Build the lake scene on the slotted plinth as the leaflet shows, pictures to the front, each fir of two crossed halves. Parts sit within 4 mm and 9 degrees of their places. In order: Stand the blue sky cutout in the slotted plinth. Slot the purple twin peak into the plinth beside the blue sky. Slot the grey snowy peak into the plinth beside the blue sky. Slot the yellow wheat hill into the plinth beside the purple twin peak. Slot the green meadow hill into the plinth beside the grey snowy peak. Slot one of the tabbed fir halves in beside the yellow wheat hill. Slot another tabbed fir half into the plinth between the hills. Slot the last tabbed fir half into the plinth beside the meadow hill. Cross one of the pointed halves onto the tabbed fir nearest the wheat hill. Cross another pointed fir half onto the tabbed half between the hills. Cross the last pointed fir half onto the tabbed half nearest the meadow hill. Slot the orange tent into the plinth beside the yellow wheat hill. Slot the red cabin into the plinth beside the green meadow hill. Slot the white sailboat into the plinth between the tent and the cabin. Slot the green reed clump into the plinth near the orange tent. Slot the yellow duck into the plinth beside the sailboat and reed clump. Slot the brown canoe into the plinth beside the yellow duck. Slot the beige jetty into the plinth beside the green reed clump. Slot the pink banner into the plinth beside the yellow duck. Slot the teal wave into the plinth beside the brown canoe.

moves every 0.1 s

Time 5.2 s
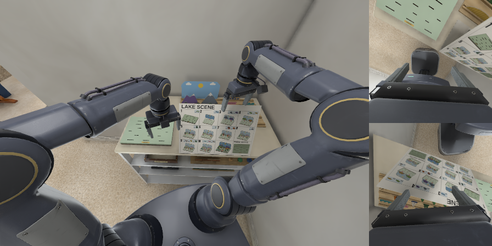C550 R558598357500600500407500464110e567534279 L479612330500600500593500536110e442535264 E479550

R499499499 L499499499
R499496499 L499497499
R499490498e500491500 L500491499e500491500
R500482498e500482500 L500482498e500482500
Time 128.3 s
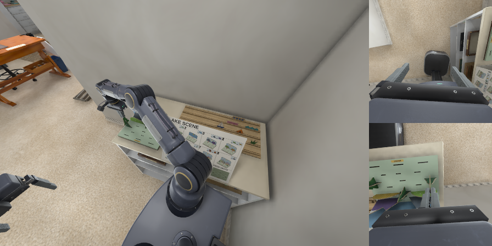C552 R397658388500600500406500534002e458578343 L386612259500600500553500585110e429533196 E442552

R501514499
R501511500
R501506499
R501501499
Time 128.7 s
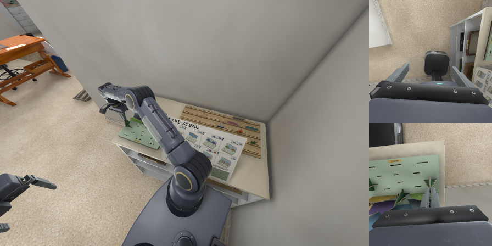C552 R397662388500600500406500534002e458580344 L386612259500600500553500585110e430533196 E442552

hold
hold
R501506499
R501513499
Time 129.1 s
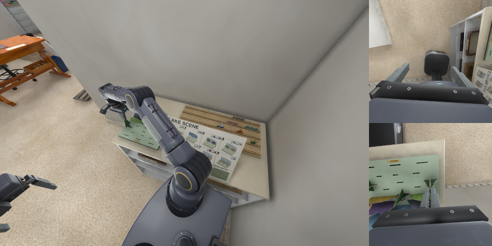C552 R397664388500600500406500534002e458580344 L386611259500600500553500585110e429533197 E442552

R501515499
R501511499
R501507499
R501504499500500500511
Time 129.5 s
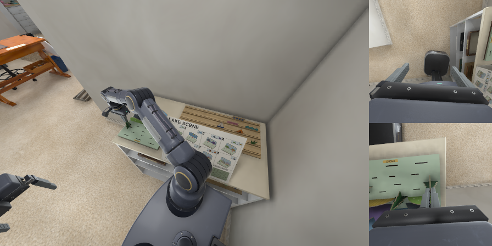C552 R397668388500600500406500534002e457583345 L386612259500600500553500585110e430533196 E442552

hold
hold
hold
hold
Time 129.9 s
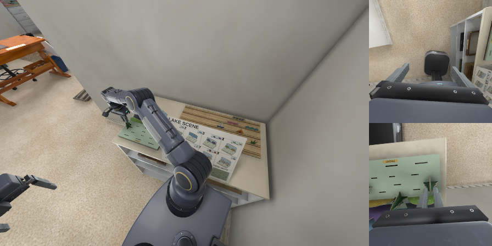C552 R397669388500600500406500534013e457583345 L386612259500600500553500585110e429533196 E442552

hold
R500498500
R500492500
R501486499
R504483499
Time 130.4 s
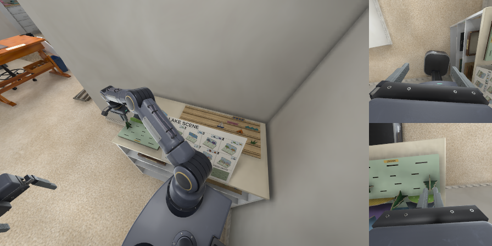C552 R397666388500600500406500534013e457582344 L386612259500600500553500585110e430533196 E442552

R510485498e510488502
R521486498
R533487497500502500500
R545487497500504500500
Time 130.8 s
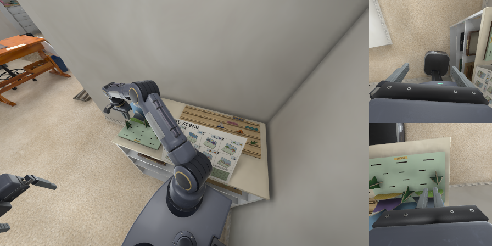C552 R405660387500600500406500535013e465572345 L386612259500600500553500585110e430533196 E442552

R551487496500505500500
R555488496500506500500
R554490495500507500500
R555492495500508500500
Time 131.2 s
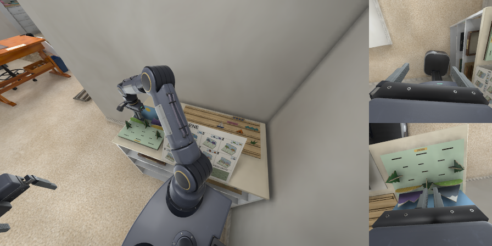C552 R427656386500600501410499543013e481558343 L386612259500600500553500585110e429533197 E442552

R556493495500509500500
R555494495499510500500
R555494495499511500500
R556495494500512499500
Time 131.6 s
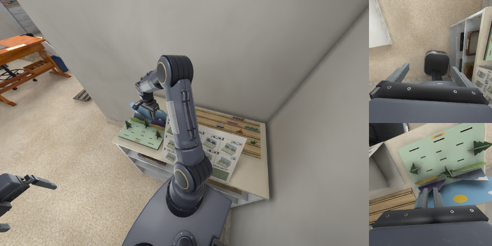C552 R451653384499600500417499556013e495548338 L386612259500600500553500585110e429533197 E442552

R556496494500512499500
R555497494500513500500
R556498494500514500500
R554499493500514500500
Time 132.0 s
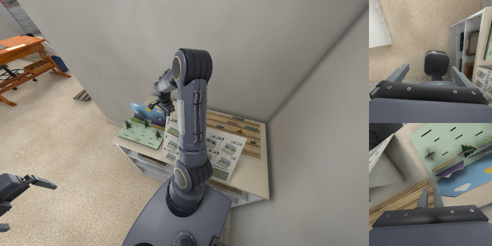C552 R475652382499600501430499571013e507542331 L386612259500600500553500585110e429533197 E442552

R555500494500515500509
R555501494499516499500
R556502493499517499500
R555503492500517500500
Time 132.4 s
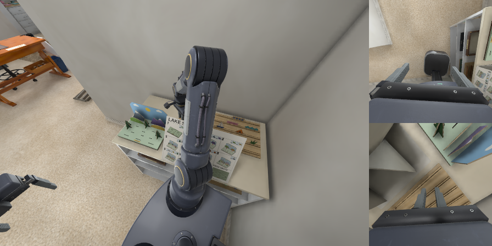C552 R499653380500600500448500586022e515540326 L386612259500600500553500585110e429533197 E442552

R556504492500517500500
R554505493500517500500
R555506493500517499500
R555506492500518499500
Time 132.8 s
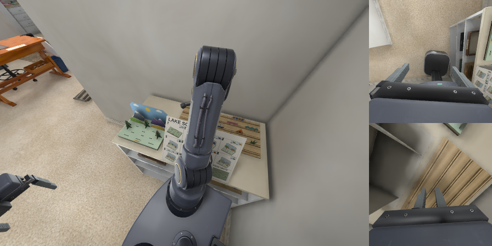C552 R522656377500600500472500596022e519539324 L386612259500600500553500585110e429533197 E442552

R555507492500517500500
R555508492501517500500e510507508
R555509492500517500500
R554509491500516500500
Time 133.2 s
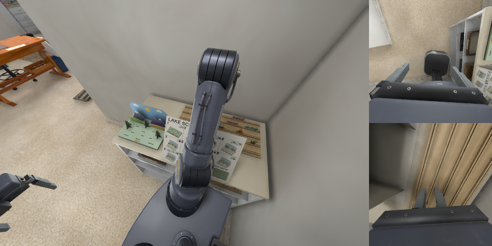C552 R546659374499600500498500600022e523542328 L386612259500600500553500585110e429533197 E442552

R554509492500515499500
R554510492500514499500
R555511491500513500500
R552511491501511500500
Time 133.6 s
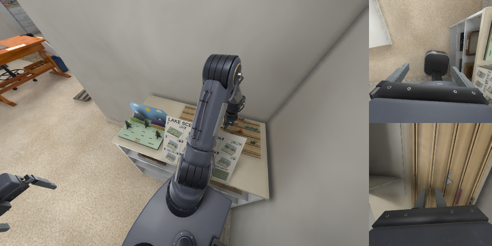C552 R569664371499600500519500598022e529548336 L386611259500600500553500585110e429533197 E442552

R550511492501510500500
R545509493500509500500
R540508493500507499500
R531506494500504499500
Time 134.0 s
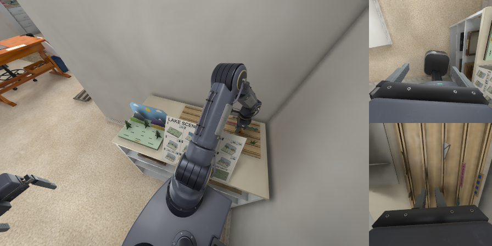C552 R589668368500600500532500595022e537557342 L385611259500600500553500585110e428533197 E442552

R524505495500502500500
R517503497
R511502498
hold
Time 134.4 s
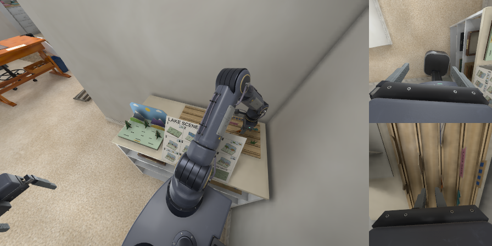C552 R597670367499600500534500594022e542561343 L385611259500600500553500585110e428533197 E442552

hold
R500499499
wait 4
R499499500
hold
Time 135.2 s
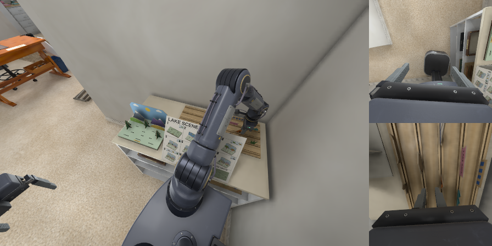C552 R597670367500600500534500594022e542562343 L385611259500600500553500585110e428533197 E442552

R500499499
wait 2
R503502504
R506505511
R509508517
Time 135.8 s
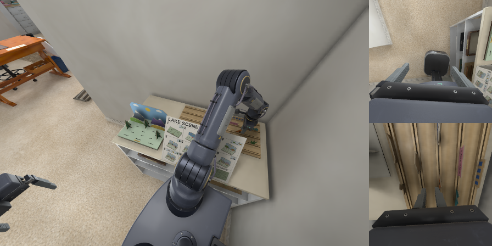C552 R598672370500600500534500594022e543564345 L385611259500600500553500585110e429533197 E442552

R510511519
R507515513501501499500
R504517507
R501514502
